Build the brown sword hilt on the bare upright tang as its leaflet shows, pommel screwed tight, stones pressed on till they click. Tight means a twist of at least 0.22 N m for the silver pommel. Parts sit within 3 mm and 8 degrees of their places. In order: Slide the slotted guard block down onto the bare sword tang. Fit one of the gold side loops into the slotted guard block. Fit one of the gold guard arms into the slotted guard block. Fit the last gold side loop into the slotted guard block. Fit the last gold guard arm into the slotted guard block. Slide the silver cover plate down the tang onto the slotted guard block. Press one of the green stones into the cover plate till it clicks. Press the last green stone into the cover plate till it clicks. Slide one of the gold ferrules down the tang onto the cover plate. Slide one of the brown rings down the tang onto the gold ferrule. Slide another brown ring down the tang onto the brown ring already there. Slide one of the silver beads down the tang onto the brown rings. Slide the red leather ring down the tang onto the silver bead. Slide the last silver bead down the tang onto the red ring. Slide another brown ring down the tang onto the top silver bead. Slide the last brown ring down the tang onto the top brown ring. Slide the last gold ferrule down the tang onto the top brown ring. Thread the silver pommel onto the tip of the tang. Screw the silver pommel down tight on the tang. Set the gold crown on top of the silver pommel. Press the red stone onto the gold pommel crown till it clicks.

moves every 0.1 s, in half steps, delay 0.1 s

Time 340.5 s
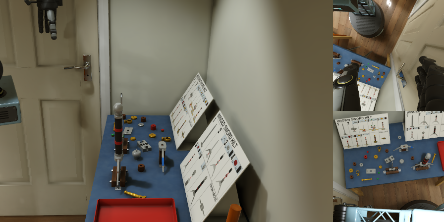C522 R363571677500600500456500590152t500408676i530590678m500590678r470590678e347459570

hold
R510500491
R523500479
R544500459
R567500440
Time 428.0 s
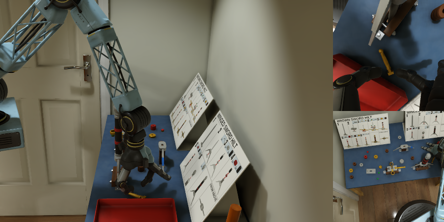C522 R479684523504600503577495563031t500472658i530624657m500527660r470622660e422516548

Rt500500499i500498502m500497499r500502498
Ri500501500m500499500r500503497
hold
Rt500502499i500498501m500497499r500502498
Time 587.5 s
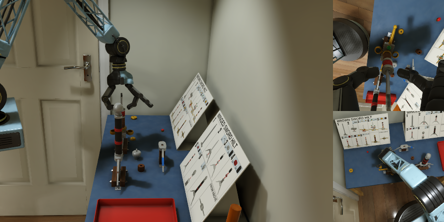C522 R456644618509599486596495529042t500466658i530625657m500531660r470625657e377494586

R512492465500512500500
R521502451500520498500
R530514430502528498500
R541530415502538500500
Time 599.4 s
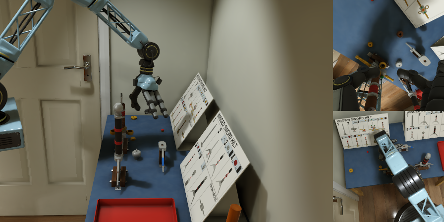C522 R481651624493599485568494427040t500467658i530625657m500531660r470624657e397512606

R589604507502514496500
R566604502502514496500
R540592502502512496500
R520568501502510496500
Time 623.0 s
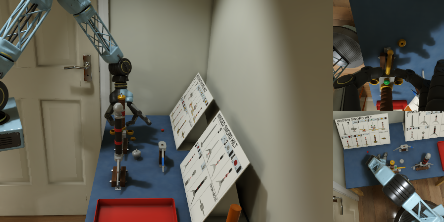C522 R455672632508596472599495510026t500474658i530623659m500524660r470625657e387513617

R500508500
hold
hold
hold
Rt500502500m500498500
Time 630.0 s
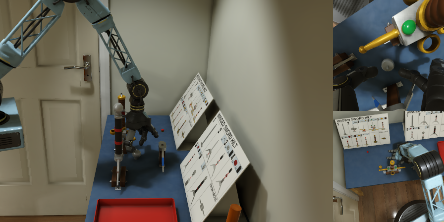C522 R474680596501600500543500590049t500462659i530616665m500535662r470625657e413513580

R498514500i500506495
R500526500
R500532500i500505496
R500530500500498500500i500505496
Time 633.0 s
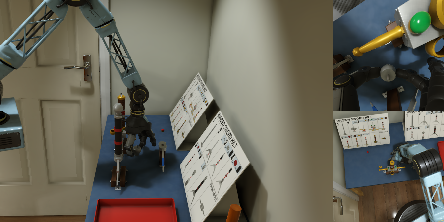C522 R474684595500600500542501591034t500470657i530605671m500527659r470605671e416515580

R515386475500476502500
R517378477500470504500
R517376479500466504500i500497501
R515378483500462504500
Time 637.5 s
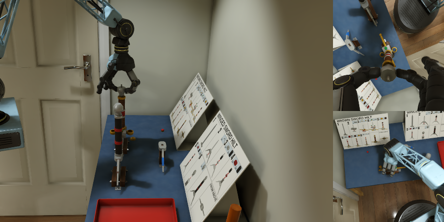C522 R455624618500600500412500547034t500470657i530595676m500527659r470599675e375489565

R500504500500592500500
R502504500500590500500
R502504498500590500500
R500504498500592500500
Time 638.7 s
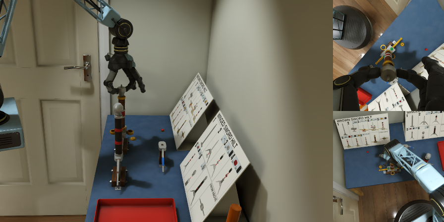C522 R455624618501600500571499571034t500470657i530595676m500527659r470599675e371488571

R500504498500588502500
R500504498500588500500
R500504498500588500500
R498504498500588500500
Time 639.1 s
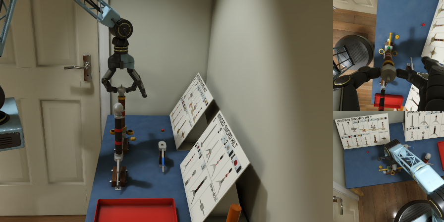C522 R455624618502600500600498508034t500470657i530595676m500527659r470599675e370488573

R498504498500588500500e493502518
R498504498500588500500
R498504498500586500500
R498504498500588500500
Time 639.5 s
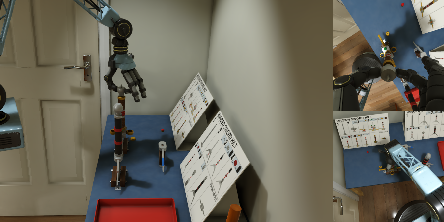C522 R455624618502600499589498454034t500470657i530595676m500527659r470599675e368488576

R498504498500590500500
R498504498500590500500
R498504500500590500500
R498504500500592500500
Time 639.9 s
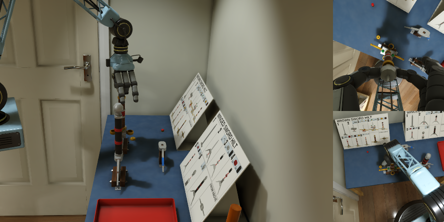C522 R455624618501600499544498410034t500470657i530595676m500527659r470599675e367489578

R498504500500592500500
R498504500500590500500
R500504500500586500500
R500504500500576500500
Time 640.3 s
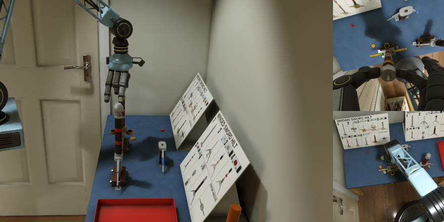C522 R455624618501600498473499404034t500470657i530595676m500527659r470599675e366489581

R498504500500560500500
R500504500500532500500
hold
hold
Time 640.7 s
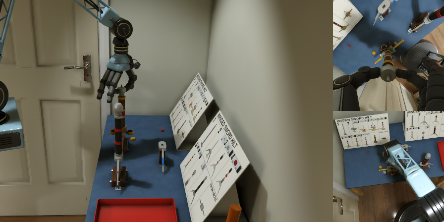C522 R455624618500600499436499423034t500470657i530595676m500527659r470599675e365489583

Rt500505499m500491497r500499500
R500504500500498500500t500501500m500497500r500499500
R500504500500486500500t500499500m500500501r500501500
R500504500500468500500m500501500r500501500
R500504498500442500500t500499500
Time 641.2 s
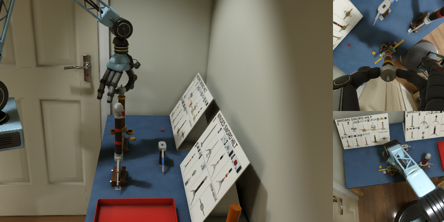C522 R455624618500600499437499423035t500469657i530595676m500527659r470597675e365489583

R500502500500422500500t500499500
R500498498500412500500t500496500m500503499
R500498500500410500500t500494501i500512494m500506500r500510494
R500498500500410500500t500494501i500520489r500514491
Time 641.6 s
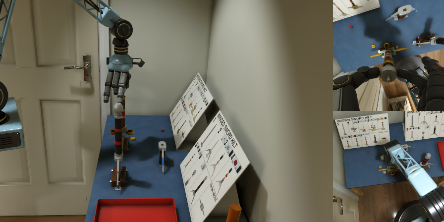C522 R455624618501600498485499401039t500467657i530595676m500529659r470599675e366489581

R502500500500412500500t500498501i500520488r500515490
R502500500500412500500i500516489m500501501r500515490
R500498500500412500500i500512491r500513490
R500498500500412500500r500510492
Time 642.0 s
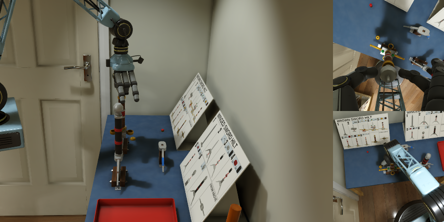C522 R455624618501600499548498412048t500463658i530616664m500534659r470614665e368489578

R500498500500412502500i500505496
R500500500500412502500i500502498
R500500500500412500500
R500500500502412500500r500501499
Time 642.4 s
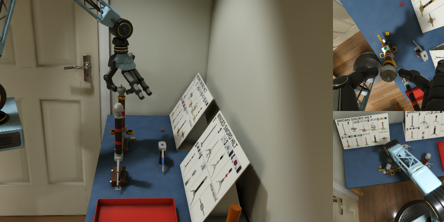C522 R455624618501600499591499459048t500463658i530624657m500534660r470624658e369489576

R500500500500412500500i500503497
R502500500500412500500
R500500500500410500500
R500498500500410500500
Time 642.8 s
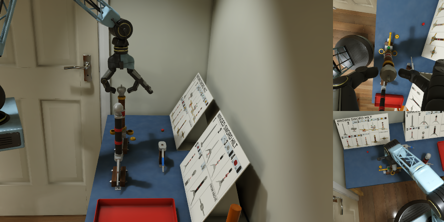C522 R455624618501600500599499515048t500463658i530621660m500534660r470624657e370488573

R500500500500412500500
R500500500500412500500
R500500500498412500500
R500498500498412500500
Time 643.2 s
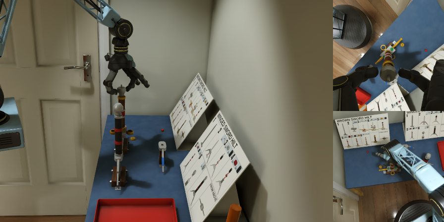C522 R455624618501600500563499577048t500463658i530622659m500534660r470625657e371488571

R498498500500412500500
R498500498500412502500
R500500498500412500500
R500500500500412500500
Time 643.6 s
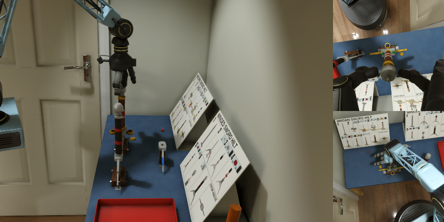C522 R455624618501600500504500600048t500463658i530622659m500534660r470625657e372488569

R498498500500412500500
R500498500498412500500
R500500500498412500500
R500500498500412500500
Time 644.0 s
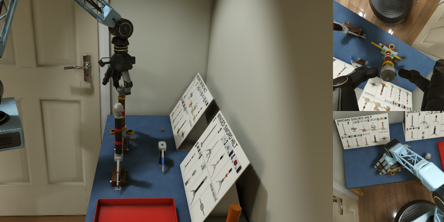C522 R455623618501600500442501582048t500463658i530622659m500534660r470625657e373488567

R500500498500412500500
R500498498500412500500
R498500500500412500500
R500500498500422500500
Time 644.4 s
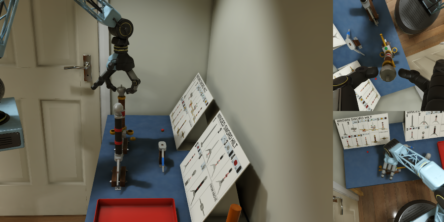C522 R455623618501600500405501530048t500463658i530622659m500534660r470625657e375489564

R500500498500436500500
R500498500500462500500
R500498500500486500500
R500500500500498500500
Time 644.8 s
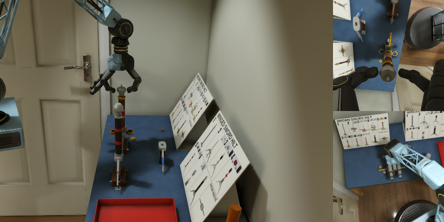C522 R455623618501600500401501484048t500463658i530622659m500534660r470625657e376489563

hold
R500500500i500503497m500499500
Rt500504500m500496500
Rm500495500
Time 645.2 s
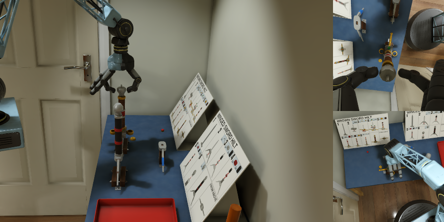C522 R455623618501600500401501483047t500463658i530622659m500534660r470625657e376489563

Rt500504500i500503497m500495500
Rt500503500m500495500
Rt500501500m500495500
Rm500495500
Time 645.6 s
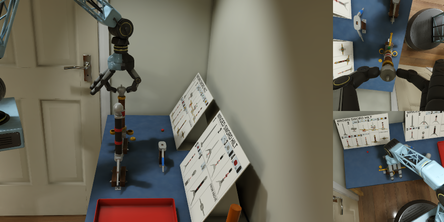C522 R455623618501600500401501483038t500467658i530621660m500528660r470625657e376489563

Rt500502499i500503497m500497499r500499501
Rt500506498i500500499m500494497r500494505
Rt500508497i500496503m500490495r500493506
R500500500500502500500t500508497i500493505r500492506
R500500500500522500500t500509497i500494504m500488495r500492506
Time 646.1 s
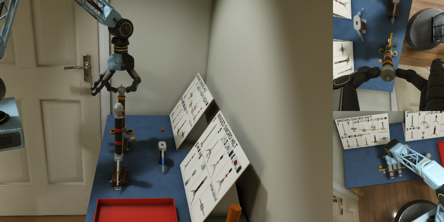C522 R455623618501600500401500484035t500468658i530615665m500526660r470619661e376489563

R500498500500550500500i500496503r500492506
R500498502500572500500r500492505
R500500502500584500500i500501499r500492505
R500500502500588500500r500492505
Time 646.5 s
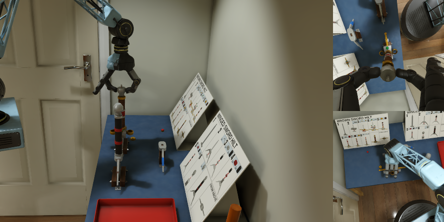C522 R455624618500600500403500522034t500469658i530608670m500527660r470610668e375489564

R500500500500590500500t500507497r500492505
R500500500500590500500r500492505
R500498500500590500500r500492504
R502498500500590500500
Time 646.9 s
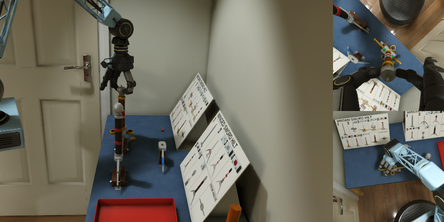C522 R455624618500600500436500577034t500469658i530603673m500527660r470601674e374489566

R502500500500590500500
R502500500500590500500i500505497r500497501
R502500500500590500500
R502500500500588500500
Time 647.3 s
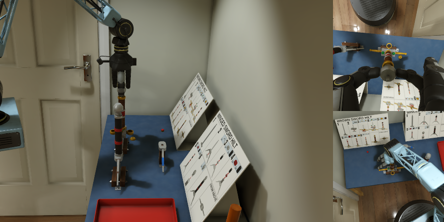C522 R455624618500600500497500600034t500469658i530604673m500527660r470596676e373488568

R502500500500588500500
R502500500500590500500
R502500498500590500500
R502500498500590500500
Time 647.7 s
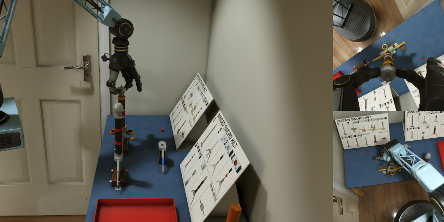C522 R455624618501600500558500581034t500469658i530608671m500527660r470595676e372488570

R502500498500590500500
R502500498500590500500
R500500498500590500500
R500500498500588500500
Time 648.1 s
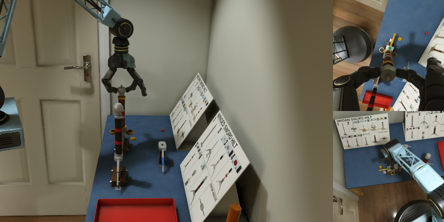C522 R455624618501600500596499528034t500469658i530608671m500527660r470595676e371488573

R500500496502588500500
R500500498502590500500
R500500498500590500500
R500500496500590502500
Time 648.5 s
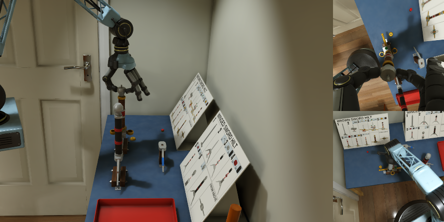C522 R455624618501600500593499464034t500469658i530608671m500527660r470595676e369488574

R500500498500590502500
R498500498500590500500
R498498498500588500500
R498498498500588500500
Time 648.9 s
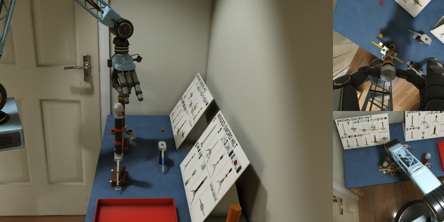C522 R455624618501600500552499415034t500469658i530608671m500526660r470595676e368489577

R498500498500590500500
R498500498500590500500
R498500500500590500500
R498500500500588500500e489502517
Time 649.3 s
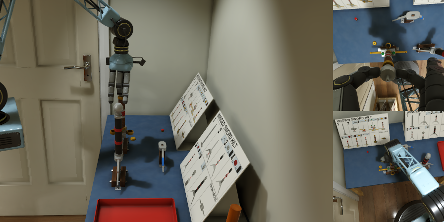C522 R455624618500600500489500401034t500469658i530608671m500526660r470595676e367489579

R498498500500582500500
R498498500500570500500
R498500500500546500500
R498500500500520500500
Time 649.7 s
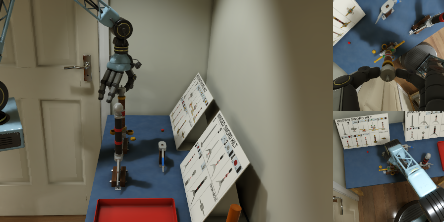C522 R455624618501600500438500421034t500469658i530608671m500526660r470595676e365489582

hold
hold
Rt500505498m500492497
R500498500500496500500t500502499m500497499
R500498500500482500500t500499500m500501500
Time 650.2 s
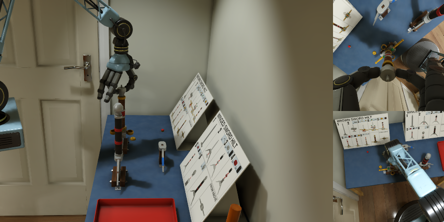C522 R455624618500600500435500424034t500469658i530608671m500526660r470595676e365489582

R500500500500466500500
R500500500500442500500t500499500
R500500500500422498500t500499500m500501500
R500500500502412498500t500496500m500503500
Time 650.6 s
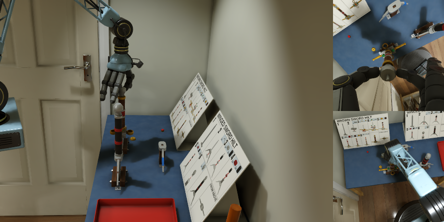C522 R455624618500600499461500408038t500467658i530608671m500528660r470595676e366489581

R500498500502412500500t500494501i500506496m500507500r500511494
R500498500500412500500i500511491r500520489
R500500500500410500500t500499500i500509493m500504500r500520489
R500500500500410500500m500501500r500515490
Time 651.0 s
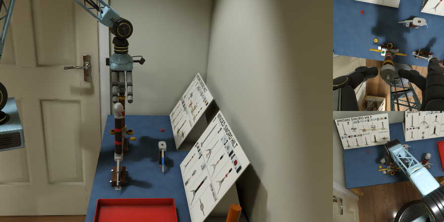C522 R455624618501600500525500403048t500462658i530612667m500534660r470608669e367489579

R502500500500412500500i500511491r500512491
R502500500500412500500i500513490r500509493
R500500500500412500500r500507494
R500500500500412500500i500505496
